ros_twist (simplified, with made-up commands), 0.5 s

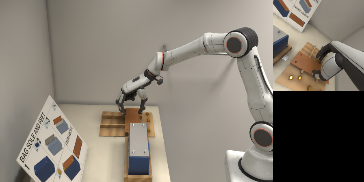R 633 -279 78, -1 0 -100, 99 17 -1, 58, tips 21 27 177, 33 106 178, 9 106 178, -14 57 94, -30 55 85. Base. Camera 431 1058 862, 12 -89 -45, -99 -16 4

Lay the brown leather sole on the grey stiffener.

twist: {linear: {x: 0.002, y: -0.008, z: -0.019}, angular: {x: -0.01, y: -0.01, z: 0.00}}
gripper: {position: 0.058}
thumb: {thumb_x: 0.000, thumb_y: 0.000, thumb_z: 0.000}
index: {index_x: 0.000, index_y: 0.000, index_z: 0.000}
middle: {middle_x: 0.000, middle_y: 0.000, middle_z: 0.000}
ring: {ring_x: 0.000, ring_y: 0.000, ring_z: 0.000}
little: {little_x: 0.000, little_y: 0.000, little_z: 0.000}
cmd_vel: {linear: {x: 0.000, y: 0.000}, angular: {z: 0.000}}
